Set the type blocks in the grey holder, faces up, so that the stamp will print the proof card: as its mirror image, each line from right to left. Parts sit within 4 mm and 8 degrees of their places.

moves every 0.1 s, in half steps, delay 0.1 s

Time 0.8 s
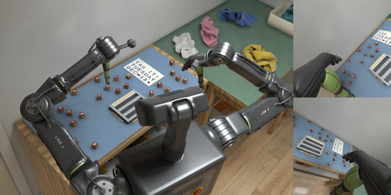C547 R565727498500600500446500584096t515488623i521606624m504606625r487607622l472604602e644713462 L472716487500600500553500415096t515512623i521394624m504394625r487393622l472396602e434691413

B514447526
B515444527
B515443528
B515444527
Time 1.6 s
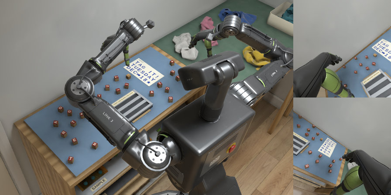C547 R577727539500600499434500575096t515488623i521606624m504606625r487607622l472604602e661712515 L487716514500600500566500425096t515512623i521394624m504394625r487393622l472396602e461691433

B510463518
B508470515
B506477512
B504485508
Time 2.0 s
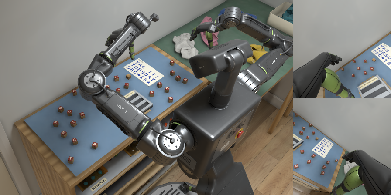C547 R579727551500600499430500571096t515488623i521606624m504606625r487607622l472604602e664712532 L490716522500600500570500428096t515512623i521394624m504394625r487393622l472396602e469691440

B502493503
hold
hold
hold
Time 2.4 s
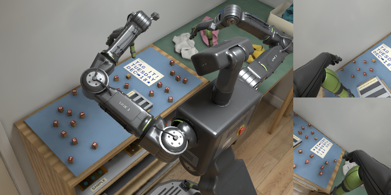C547 R579727552500600500430500571096t515488623i521606624m504606625r487607622l472604602e665712534 L490716522500600500570500429096t515512623i521394624m504394625r487393622l472396602e469691441

hold
hold
hold
hold
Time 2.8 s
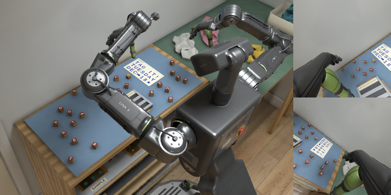C547 R579727553500600499430500571096t515488623i521606624m504606625r487607622l472604602e665713534 L491716522500600500570500429096t515512623i521394624m504394625r487393622l472396602e470691441

R499496494
hold
hold
E510495
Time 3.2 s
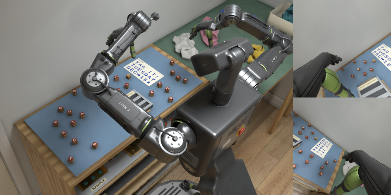C547 R579727553500600499430500571096t515488623i521606624m504606625r487607622l472604602e665713534 L491716522500600500570500429096t515512623i521394624m504394625r487393622l472396602e470691441

E527486
E539480
E534482
hold
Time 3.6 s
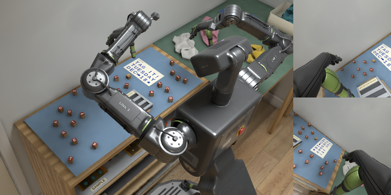C547 R579727553500600499430500571096t515488623i521606624m504606625r487607622l472604602e665713534 L491716522500600500570500429096t515512623i521394624m504394625r487393622l472396602e470691441

hold
hold
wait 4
Lm500503500
Li498500500m500520498r500513502l500503502
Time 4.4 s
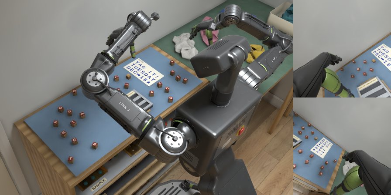C547 R579727553500600499430500571096t515488623i521606624m504606625r487607622l472604602e665713534 L491716522500600500570500429096t515512623i521394624m504394625r487393622l472396602e470691441

Li496500500m500547483r500540494l502524507
Li495500500m502556459r502562468l506556494
Lm502541454r503553450l507562465
Li498500500m502517466r502526453l505540454
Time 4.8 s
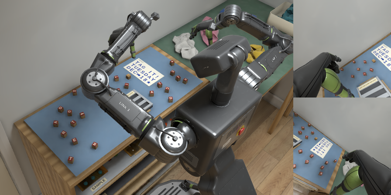C547 R579727553500600499430500571096t515488623i521606624m504606625r487607622l472604602e665713534 L491716522500600500570500429072t515512623i516396624m506455583r490459584l478459586e470691441

Lr501505473l502511463
Ll500500487
Ll501500497
Rm500497500 Lm500500499r500500498l501500498
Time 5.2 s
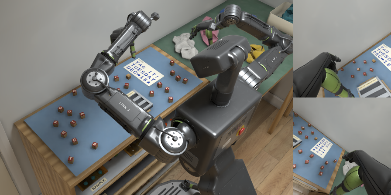C547 R579727553500600499430500571096t515488623i521606624m504606625r487607622l472604602e665713534 L491716522500600500570500429072t515512623i516395624m506456575r490460567l479462562e470691441

Ri498500500m500480498r500487501l500497502 Lr500500499l500499497
Ri496500500m501453483r500460494l502476507
Ri495500500m502443459r502439468l506444494
Rm502459454r503448451l507438465
Ri498500500m501483466r502474452l505460454
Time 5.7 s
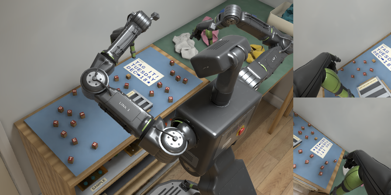C547 R579727553500600499430500571076t515488623i517605624m505551599r488554605l475563606e665713534 L491716522500600500570500429072t515512623i516395624m506456574r490460566l478461560e470691441

Rm501497485r501494473l502489463
Rl500500487
Rl501500497 Lt500498501i500502501
Rr500500499l501500498 L501510501500496500500t500488501i500511501
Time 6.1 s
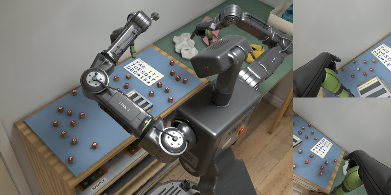C547 R579727553500600499430500571072t515488623i516605624m506544575r490540567l479538562e665713534 L491716522500600500570500429072t515512623i516395624m506456574r490460566l478461560e470691441

Rl501500498 L502530507500492500500
L503566520500484500500t500487501i499514501
Rl500501499 L505602532500474500500i499513500
L505626541500468500500t500495498i500513500
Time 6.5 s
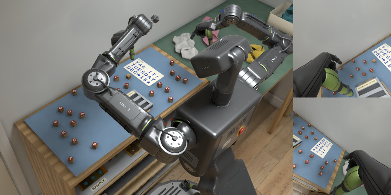C547 R579727553500600499430500571072t515488623i516605624m506544575r490540566l479538561e665713534 L491727526500600500577500436051t515498625i515409625m506456574r490460566l478461560e472698447

L505636544501464501500t500491500i500511500e532562553
L508640544501464501500t500489500i500512500e542564555
L508640544501464501500t500488500i500512500e552572556
L506634542501464501500t500491500i500505500e563578556
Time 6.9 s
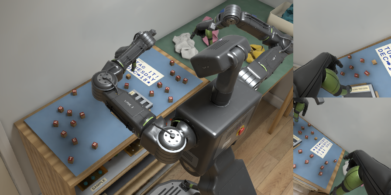C547 R579727553500600499430500571072t515488623i516605624m506544575r490540566l479539560e665713534 L492758536500600500591500459033t515489625i515424626m506456574r490460566l478461560e481713459

L505626541503466500500t500491500i500505500e570574551
L506600531503474500500t500499500i500501500e563566536
L503562520501484501500t500498499i500508499m500500499r500500499e548552522
L502528507501492501500t500495500i500502500m500500501r500500499e527532510
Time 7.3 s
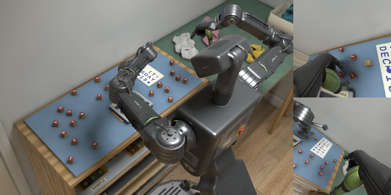C547 R579727553500600499430500571072t515488623i516605624m506544575r490540566l479539560e665713534 L494783545500600500598500480022t515481625i515429626m506457574r490460566l478461560e493727467

L500508500t500495500m500500501r500499500
Lt500496500m500500501r500500501
hold
Lt500499500
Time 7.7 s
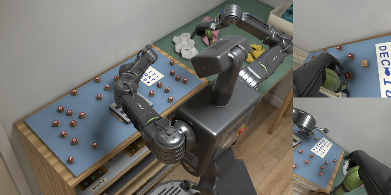C547 R579727553500600499430500571072t515488623i516605624m506544575r490540566l479539560e665713534 L494786546500600501598501482017t515476624i515431626m506457575r490460566l478461560e494729468

hold
L501496496
L500494494
hold
hold
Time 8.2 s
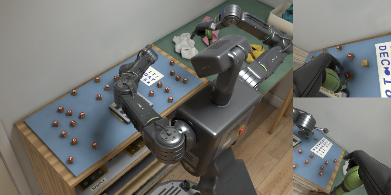C547 R579727553500600499430500571072t515488623i516605624m506544575r490540566l479539560e665713534 L494785545499600501598501482016t515475624i515431626m506457575r490460566l478461560e494728467

hold
L499516499500498500500t500495500i500505500
L497532500
L499528499i500506500
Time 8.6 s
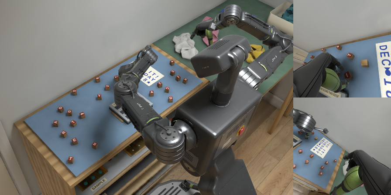C547 R579727553500600499430500571072t515488623i516605624m506544575r490540566l479539560e665713534 L493789546500600501599500483011t516472624i515434626m506457575r490460566l478461560e495730468

L500514497t499496500i500506500
Lt499496500i500506500
Lt499500500i500502500
Lt501495499i501506498m500500499r500500499
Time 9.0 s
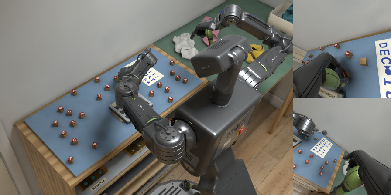C547 R579727553500600499430500571072t515488623i516605624m506544575r490540566l479539560e665713534 L493791546499600501599501483008t515470625i515438626m506457575r490460566l478461560e496732468

Lt501489497i502511496m500500497r500500497l501500497
Lt502485495i503514495
Li502513495m500500497r500500497
R500500497 Lt502484495i502514495m500500497r500500497l501499497
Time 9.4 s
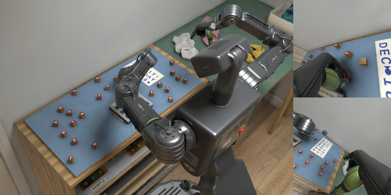C547 R579727553500600499430500571072t515488623i516605624m506544575r490540566l479539560e665713534 L493791546500600501599501483006t515469624i516440625m506457572r490460563l479461557e496732468

R499514499 Lm500500497r500500497
R497536500500498500500 Lm500500497r500500497
R497556500e492574503 Lm500500497r500500497l500500498
R499562499e493576496
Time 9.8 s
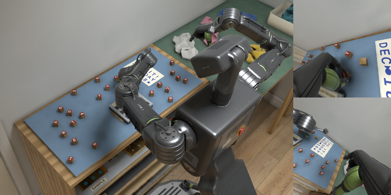C547 R579734553499600499429500570072t515488623i516605624m506544575r490540566l479539560e663723535 L493791546500600501599501483006t515469624i516440625m506456568r490460560l479460554e496732468

R501554496e494572492 L500498497t502485496m500500497r500499497l500500498
R503534494500502500500e493552493
R501514496e496526496 Lm500500497l500499498
hold
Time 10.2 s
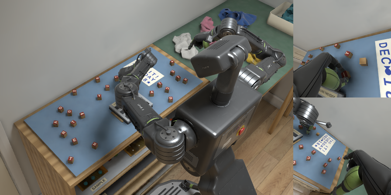C547 R579743553499600499430500571072t515488623i516605624m506544575r490540566l479539560e662734534 L493791546500600501599501483006t515469624i516440625m506456565r490459557l479460552e496732468

Lm500499498r499499499
hold
hold
Lr500498499l500499500
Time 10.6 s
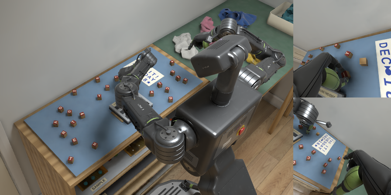C547 R579743553500600499430500571072t515488623i516605624m506544575r490540566l479539560e662734534 L493791546500600501599501483007t515469624i516440625m506455563r490458557l478459551e496731468

R499496496
R500494494
hold
hold
